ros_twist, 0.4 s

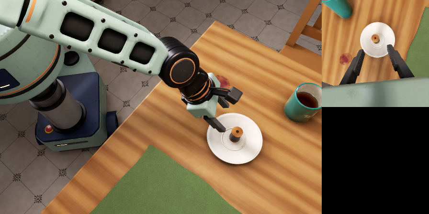R 386 646 128, 17 49 -85, 94 -34 0, 54. Camera 636 504 727, -45 -1 -89, 11 99 -7

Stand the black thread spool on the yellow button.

finished: true
